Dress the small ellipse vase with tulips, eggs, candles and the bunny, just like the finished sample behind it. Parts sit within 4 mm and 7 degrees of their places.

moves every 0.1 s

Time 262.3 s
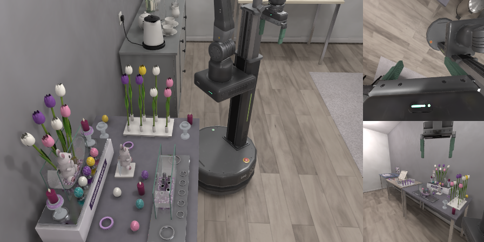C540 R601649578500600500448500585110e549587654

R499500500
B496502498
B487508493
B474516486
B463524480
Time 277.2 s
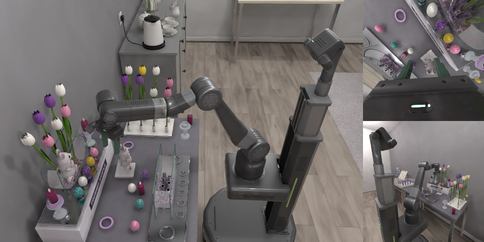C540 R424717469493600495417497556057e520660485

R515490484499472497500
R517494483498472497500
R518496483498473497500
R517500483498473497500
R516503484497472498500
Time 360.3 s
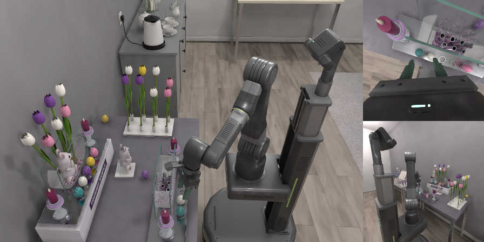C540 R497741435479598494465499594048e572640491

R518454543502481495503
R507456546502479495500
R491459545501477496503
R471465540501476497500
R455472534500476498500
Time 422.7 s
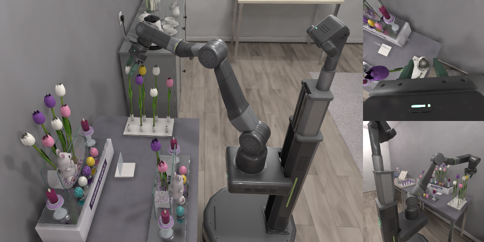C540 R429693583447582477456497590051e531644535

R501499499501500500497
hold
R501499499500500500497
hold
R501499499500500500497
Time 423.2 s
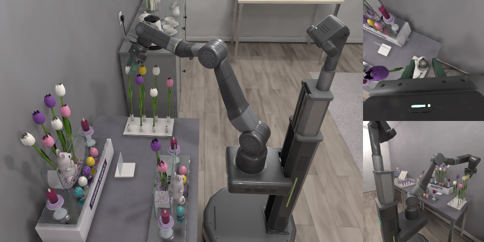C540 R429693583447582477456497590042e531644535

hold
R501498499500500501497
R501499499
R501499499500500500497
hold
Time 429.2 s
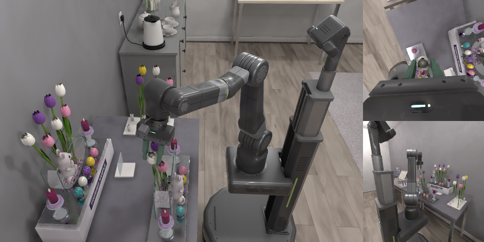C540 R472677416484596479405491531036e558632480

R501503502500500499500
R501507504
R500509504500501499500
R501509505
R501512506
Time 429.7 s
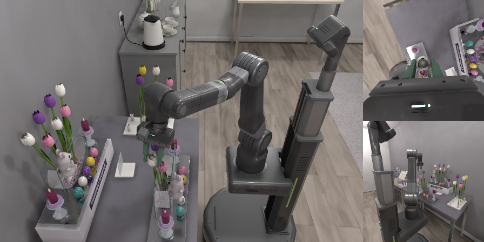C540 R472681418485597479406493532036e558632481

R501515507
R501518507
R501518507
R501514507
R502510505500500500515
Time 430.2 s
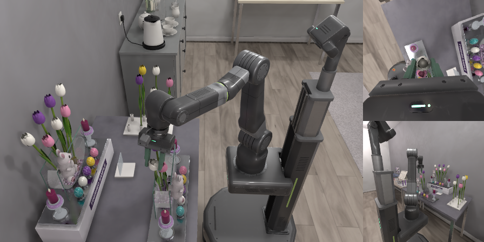C540 R472690421485597479406493532036e559631483

hold
R501501501
hold
hold
hold
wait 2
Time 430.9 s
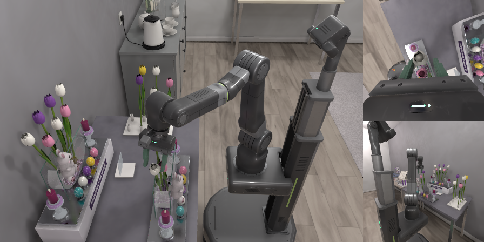C540 R473691421485597479406493532051e559631483

R501492501
R501483500
R502475500
R503470503500502500500
R504464515500505499500
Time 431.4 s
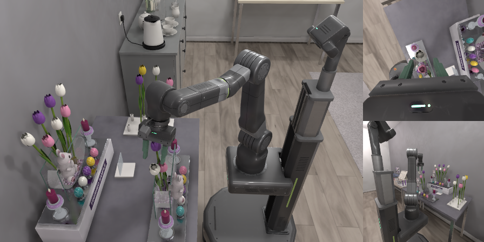C540 R473680422485597479406493534051e560631483

R505462529500508499500
R506466545500509498500
R507473556500509498500
R506480562500509499500
R506486564500509499503
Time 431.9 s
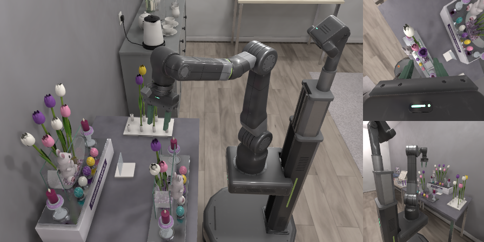C540 R476665449484597482413495549051e567628494

R506491564500508499500
R505495565501508499500
R504499565501509499500
R504502565501509500500
R504504565501509501500
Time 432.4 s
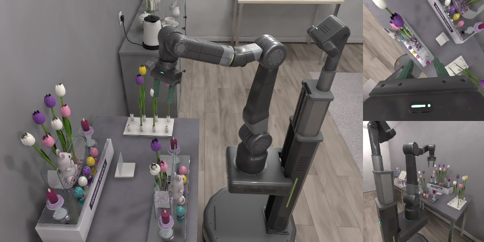C540 R479664484483597484422496563054e578627503

R503506565501509501500
R503508565501509500500
R503510565501508500500
R502511564501508501500
R502513564500509501500
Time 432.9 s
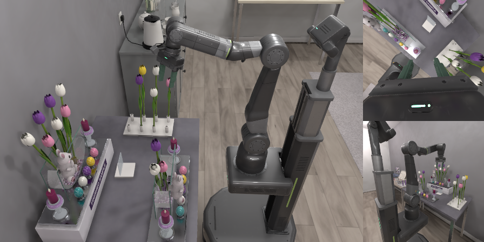C540 R481668515480597487432496573054e582627504

R502514564500508501500
R502516564501508500500
R501518563501507500500
R501520562500507501500
R501522562500507501500
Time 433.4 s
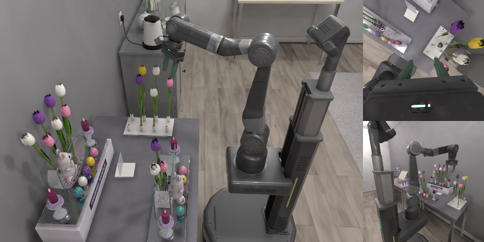C540 R482677553476597489445496583054e574627506

R500525560500506500500
R500529555500506500500
R499533549500506500500
R499533536500506500500
R498531522500505500500
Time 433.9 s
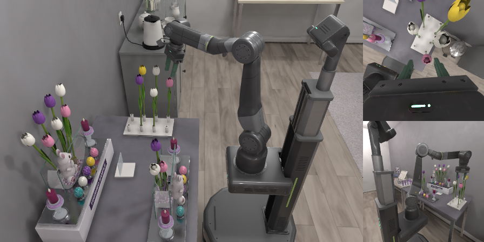C540 R482694578475596490454497589054e563629517

R499523509500503500500
R500515503
R500507500501501500500
hold
hold
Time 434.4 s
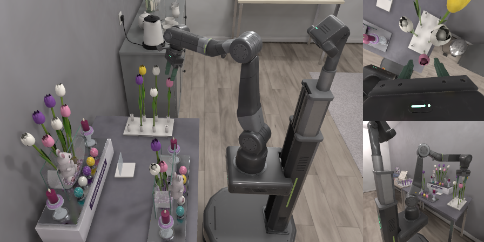C540 R482699580475596491456497590054e561630519

R501499499
hold
hold
R501499498
hold
R500500498
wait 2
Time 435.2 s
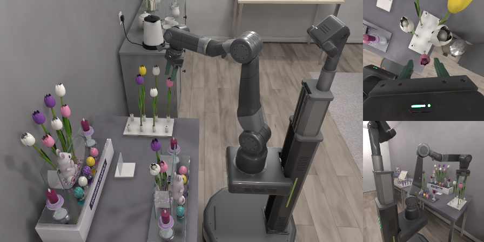C540 R482700579475596491456497590054e561630518

R501499499
R501502499
R500509500
R499516501
R499522501500500501500
R499522500500500501497
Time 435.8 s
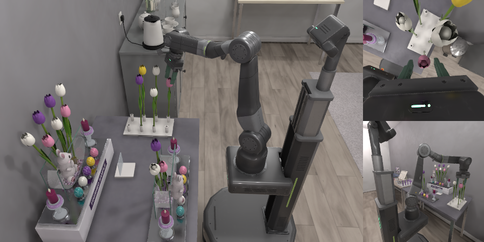C540 R481706580475596491456496590054e560630519

R500516500
R500508499
R501503499500500500500
hold
hold
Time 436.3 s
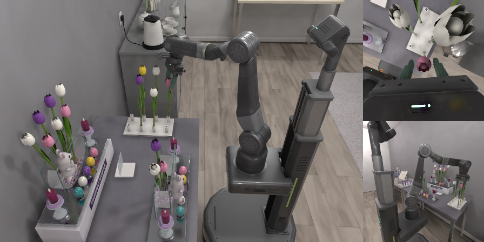C540 R481711580474596491456497590051e559630520

R500499499500500500497
hold
R500499499500500500497
hold
R501499500500500500497
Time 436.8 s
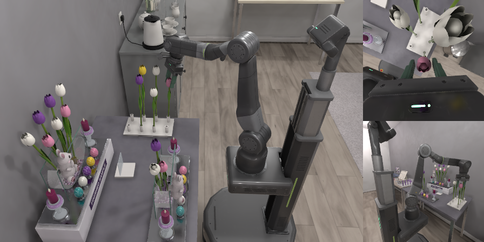C540 R481711580474596491456497590045e558630520

hold
R501499499500500500497
hold
R500500499500500500497
hold
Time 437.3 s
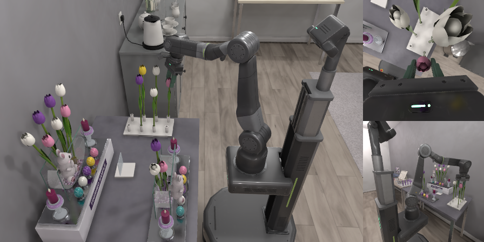C540 R481711580475596491456497590037e558630520

R501500499500500500497
hold
R501500499500500500497
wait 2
R501492499
R502484499
R503475499
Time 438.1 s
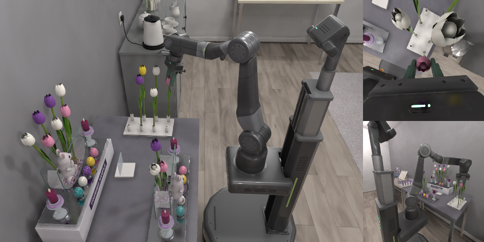C540 R481708580475596491456497590036e559630520

R502470499
R502466496
R503463490499500500500
R503457477498500500500
R503454463498500500500
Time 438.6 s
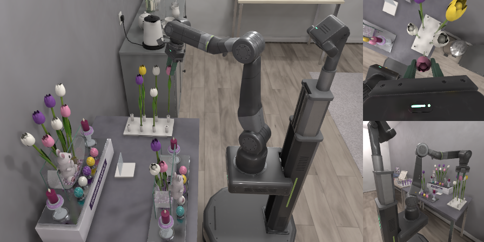C540 R483689575475596489456498590036e564629516

R503456452498500500500
R503461447
R502466444498500499500
R502470441497500499500
R501474439497500500500
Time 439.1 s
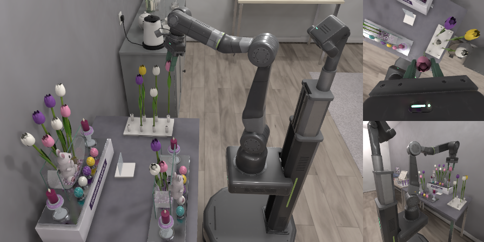C540 R483668547476596487457502590036e576627506

R500477437497500500500
R499481436496500500500
R499486436495500499500
R500492434494500499500
R500499434494499499500
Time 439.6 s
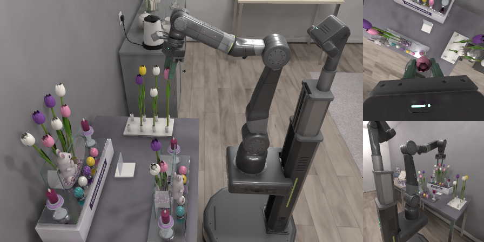C540 R483659512476595480457508590036e585627504

R500509437493499498500
R500519443492499498500
R499526457493499499500
R500528472495500499500
R500523486
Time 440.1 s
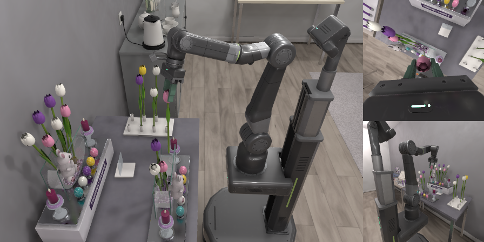C540 R483669486479593470457519588036e587627505

R500515494
R500507499
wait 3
R500500500
hold
R499500501
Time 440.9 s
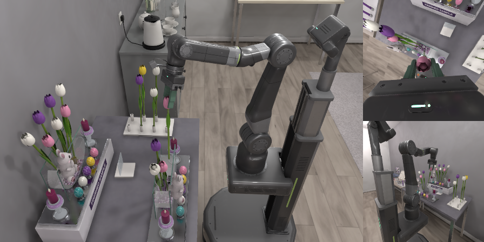C540 R483673484479593469457519588036e588627505

R499500501
hold
hold
R500507498
R500516496
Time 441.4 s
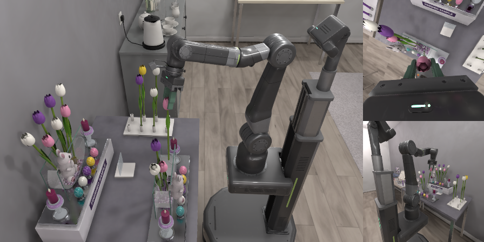C540 R483675484480593469457519588036e587627505

R500527493
R500534491
R500533492
R500528494
R500521495
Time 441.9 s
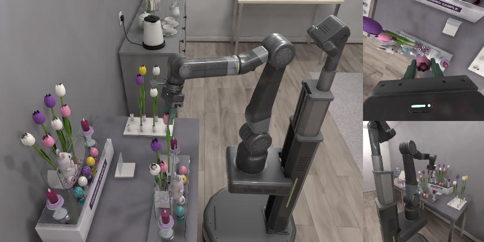C540 R483692480480593469457519588036e587627505

R500515496
R500513497
R500515497
R500519496
R500523495
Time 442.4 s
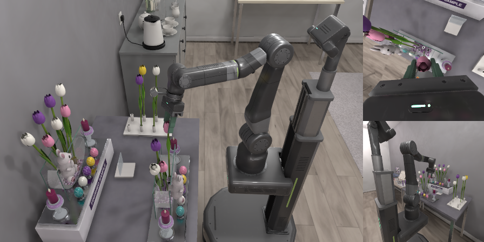C540 R482701478479593469457519588036e585627505

R500520496
R500513497500499500515
R501506498
hold
hold
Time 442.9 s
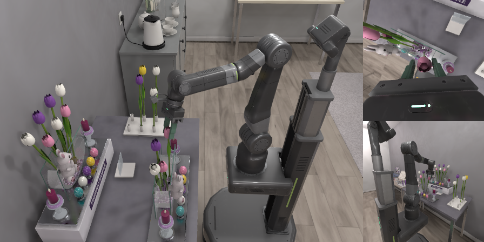C540 R482706476480593469456519588051e583627504

hold
R500500501
hold
hold
hold
R501492502
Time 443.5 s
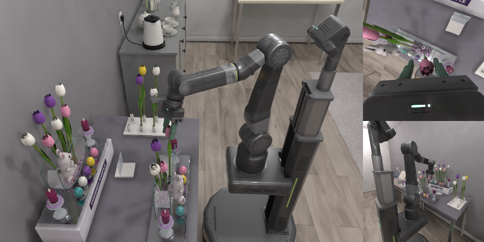C540 R482706477480593469456519588051e583627504

R502485504
R503478507
R503473510500501500500
R501468517501502500500
R499466527502502499500
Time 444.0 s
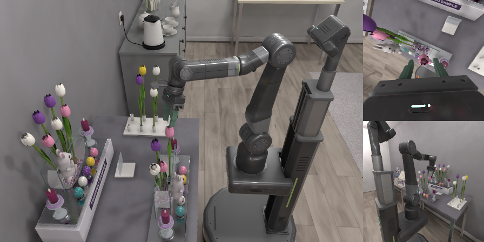C540 R483693482479593470457519588051e587627505

R496464539503502499500
R493464549503503500503
R492467556503503500500
R491471559503503500500
R489476560504504500500
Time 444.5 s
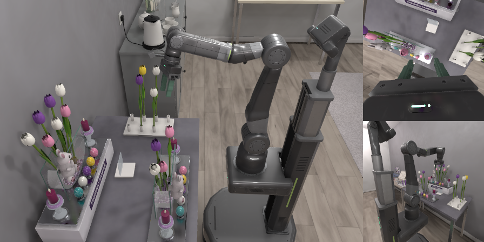C540 R480674511478595476462514592054e583627504

R488479562505505500500
R487483563505505500500
R486486564505506500500
R486489565506506500500
R486493565505506500500
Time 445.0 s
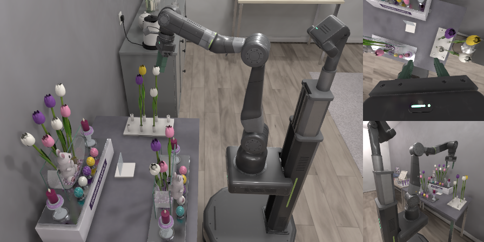C540 R473665546476596487472506596054e568628508

R485501564504505500500
R485508564504505500500
R486517559503504500500
R488524552502503501500
R491528538502503501500
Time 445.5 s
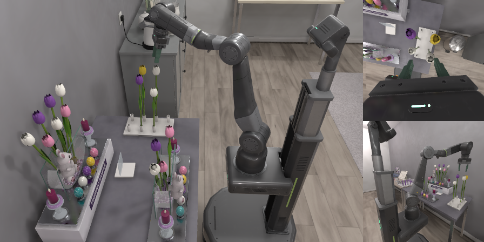C540 R465673578475597493479502598054e550633521

R494528523502503501500
R497522510
R499514503
R500507499
R501502498501500500500
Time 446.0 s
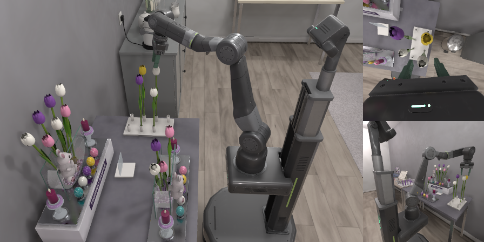C540 R464682582475597495481500598054e548634524

hold
hold
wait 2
R501498499
R502498498
hold
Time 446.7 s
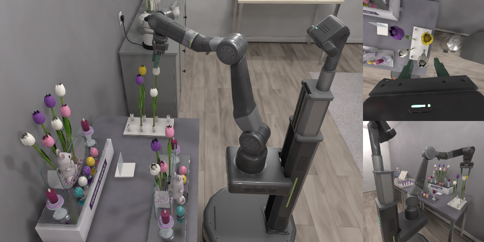C540 R464682582475597495481500598054e549634523

hold
hold
R502505498501500501500
R504512497501500502500
R503519497
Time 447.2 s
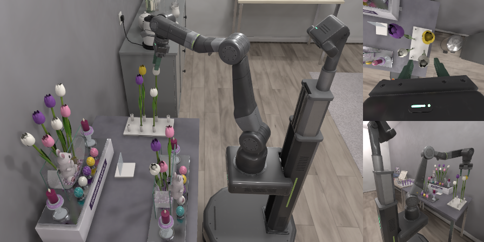C540 R465686581473596496481499598054e550633522

R501523498500500500497
R499520499
R500513499
R501506499501500501497
hold
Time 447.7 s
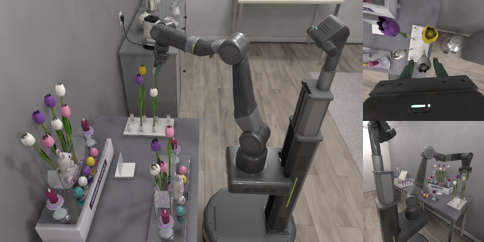C540 R465694581473596497481498598050e551633522

R501499499500500500500
R501499499500500500497
hold
R501499499500500500497
hold
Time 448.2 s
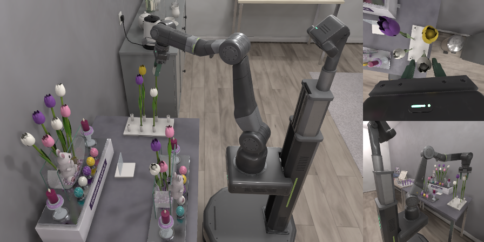C540 R465693581473596497481498598044e551633522

R500499500500500500497
hold
R501499499500500500497
hold
R501499499500500500497
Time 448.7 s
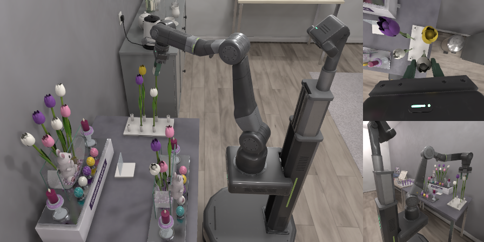C540 R465693581473596496481498598036e550633522

hold
R501499499500500500497
hold
R501499499500500500497
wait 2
R502493499
R502485499
R502476499
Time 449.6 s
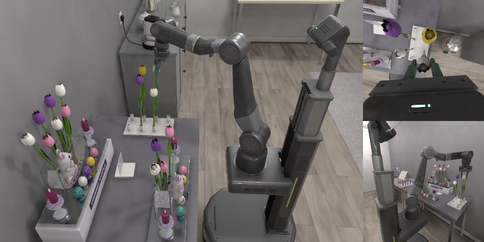C540 R465690581473596496481499598035e551633522

R503471499
R504467497
R506464494499500500500
R512460483498500500500
R519457472498501500500
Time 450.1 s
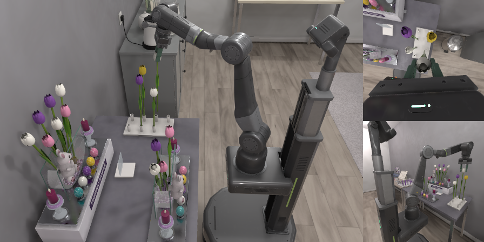C540 R469670576473596495481500598035e552632521

R525458461
R527464455499500500500
R526470450498500500500
R523474446496500500500
R519479442494500500500
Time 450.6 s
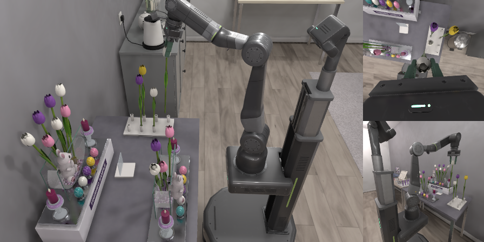C540 R482653550473596491482504598035e569627509

R514485439492499500500
R507492437491499500500
R501499435490499499500
R493506437490499498500
R487513441491499498500
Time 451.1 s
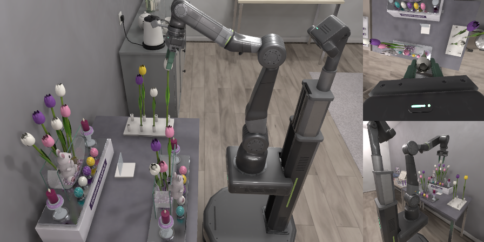C540 R483651520474594477481518596035e581627504

R486521449492500498500
R488528458493500498500
R492533469495499499500
R495535479497499500500
R498534486498500500500
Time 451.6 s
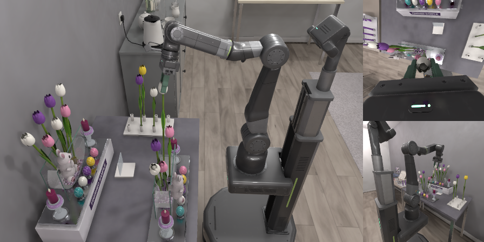C540 R478668499477592467481529594035e582627504

R499531489
R500522493
R500513496
R500506498
hold
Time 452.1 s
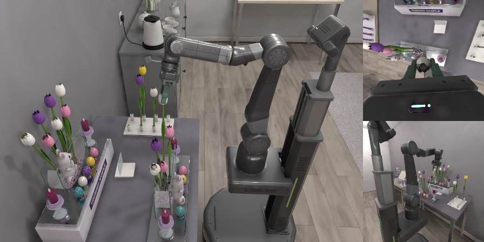C540 R477677496477591467481529594035e583627504

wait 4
R500500501
hold
R500500501
hold
hold
R500503499
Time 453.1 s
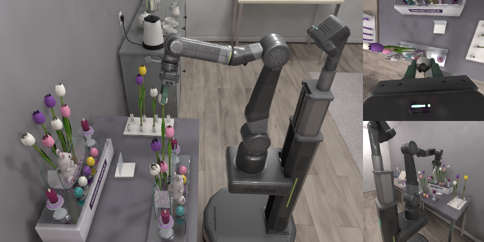C540 R477677496477591467481529594035e583627504

R500507497
R500509496500500499500
R501509496
R500512496
R500516495
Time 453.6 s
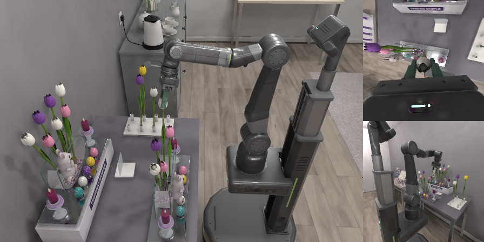C540 R477682494478592467481530594035e583627504

R500519494
R500519493
R500515495
R500510497499500500516
R501505498
